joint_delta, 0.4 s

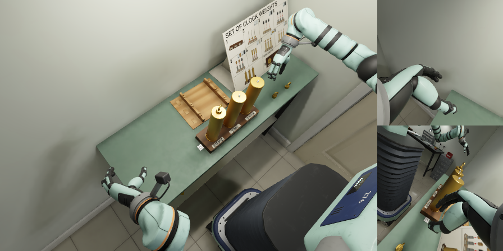R joints 46 54 -26 67 145 -122 -28, 474 -329 177, -24 5 -97, 3 100 4, 34, tips 13 16 104, 20 63 105, 6 63 105. L joints 8 59 9 135 59 -93 134, 469 350 322, 63 -44 -64, -58 -82 0, 66, tips 13 0 105, 20 -79 106, 5 -79 105. Torso joints 283. Base. Camera 265 337 866, 34 -31 -89, -65 -76 2

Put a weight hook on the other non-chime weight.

R490467495439477409331499t500500500i500500500m500500500 L500500500500500500500499t500500500i500500500m500500500 B500500500
